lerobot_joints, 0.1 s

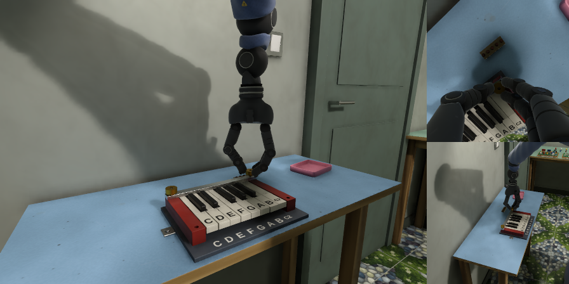R joints 116 20 111 123 53 5 -19, 334 -731 868, 0 0 -100, -85 52 0, 12, tips 0 -18 176, 15 16 177, -15 16 177. Torso joints 665. Base. Camera 608 -241 1047, -33 -92 -20, -94 34 -1
{"j1.pos": 116.0, "j2.pos": 19.6, "j3.pos": 110.6, "j4.pos": 123.2, "j5.pos": 52.7, "j6.pos": 5.2, "j7.pos": -18.5, "grip.pos": 8, "thumb_x.pos": 0.0, "thumb_y.pos": -18.5, "thumb_z.pos": 176.1, "index_x.pos": 15.2, "index_y.pos": 15.9, "index_z.pos": 177.1, "middle_x.pos": -15.2, "middle_y.pos": 15.9, "middle_z.pos": 177.5, "t1.pos": 664.8, "forward.pos": 0.0, "left.pos": 0.0, "turn_left.pos": 0.0}

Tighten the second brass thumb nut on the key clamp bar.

{"j1.pos": 118.0, "j2.pos": 20.0, "j3.pos": 111.7, "j4.pos": 123.5, "j5.pos": 49.7, "j6.pos": 5.9, "j7.pos": 4.5, "grip.pos": 0, "thumb_x.pos": 0.0, "thumb_y.pos": -1.5, "thumb_z.pos": 169.5, "index_x.pos": 15.2, "index_y.pos": 4.7, "index_z.pos": 172.4, "middle_x.pos": -15.2, "middle_y.pos": 3.8, "middle_z.pos": 173.3, "t1.pos": 665.3, "forward.pos": 0.0, "left.pos": 0.1, "turn_left.pos": 0.0}
